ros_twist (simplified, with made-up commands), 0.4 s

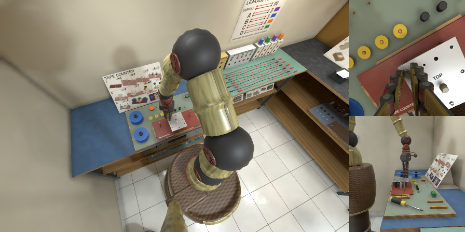R 458 -14 899, 0 -1 -100, -54 -84 0, 14. Camera 35 161 1728, 43 -23 -87, -47 -88 0

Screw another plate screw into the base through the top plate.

twist: {linear: {x: 0.000, y: -0.003, z: 0.000}, angular: {x: 0.00, y: 0.02, z: 0.59}}
gripper: {position: 0.014}
